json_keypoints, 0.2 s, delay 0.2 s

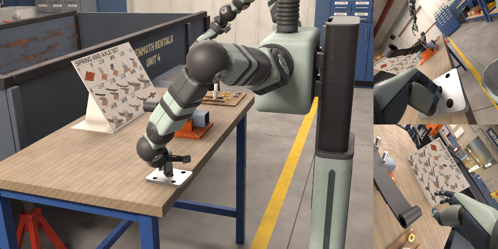R 438 -377 1018, 1 -1 -100, 97 26 0, 35, tips 16 52 96, 37 97 97, 4 100 104, -8 35 50. L 326 296 812, -5 -27 -96, -33 91 -24, 0, tips 18 -37 68, 15 -38 104, 5 -37 62, -8 -34 56. Base. Camera -142 1374 1388, 34 -88 -34, -94 -35 -3
{"right": {"points": [437.5, -376.2, 1137.8, 411.8, -383.8, 1017.7, 464.6, -369.8, 1017.9], "thumb": [16.3, 51.6, 95.8], "index": [36.9, 97.3, 97.3], "middle": [3.7, 100.4, 103.7], "ring": [-8.1, 34.8, 50.4]}, "left": {"points": [331.9, 328.5, 927.7, 322.8, 305.2, 809.9, 329.3, 286.9, 814.8], "thumb": [17.5, -36.7, 67.7], "index": [14.8, -38.0, 103.8], "middle": [5.1, -36.9, 62.4], "ring": [-8.0, -33.5, 55.6]}, "base": [0.0, 0.0, 0.000]}

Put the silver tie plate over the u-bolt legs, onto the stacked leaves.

{"right": {"points": [437.3, -376.0, 1138.0, 411.9, -383.5, 1017.9, 464.3, -369.6, 1018.1], "thumb": [15.9, 51.0, 95.0], "middle": [3.8, 100.1, 103.7], "ring": [-8.1, 34.7, 49.7]}, "left": {"points": [312.1, 326.6, 928.1, 302.9, 303.4, 810.3, 309.4, 285.1, 815.1], "thumb": [17.7, -36.9, 67.4], "index": [14.7, -38.0, 103.5], "middle": [5.0, -36.9, 62.3], "ring": [-8.1, -33.3, 56.0]}, "base": [0.0, -0.1, 0.000]}
